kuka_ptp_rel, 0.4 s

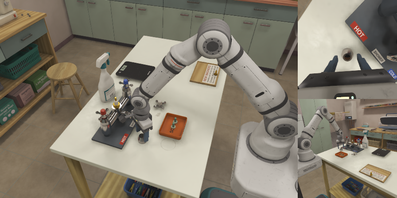R joints -8 40 106 0 34 135, 581 69 45, 1 0 -100, 79 -61 0, 61. Torso joints 580. Base. Camera 279 728 900, 28 -70 -66, -93 -36 -1

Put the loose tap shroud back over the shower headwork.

PTP_REL {A1 -0.01, A2 2.65, A3 -0.18, A4 0.01, A5 -2.48, A6 0.00}
